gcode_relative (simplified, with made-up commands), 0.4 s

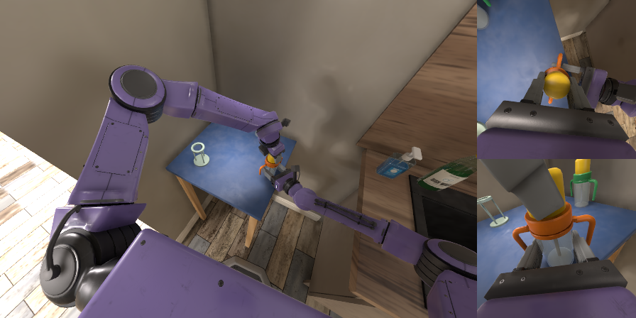R 565 49 45, 61 75 -24, 78 -63 0, 56. L 564 47 128, 27 -20 -94, -59 -81 0, 45. Base. Head 22 52. Camera 117 28 649, 57 23 -79, 37 -93 0

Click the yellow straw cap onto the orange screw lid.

T1 G91 G1 X0.0 Y0.0 Z0.0 A0.0 B0.0 C0.0 S50.1
T2 G91 G1 X-0.1 Y0.1 Z9.5 A0.0 B0.0 C0.0 S35.1
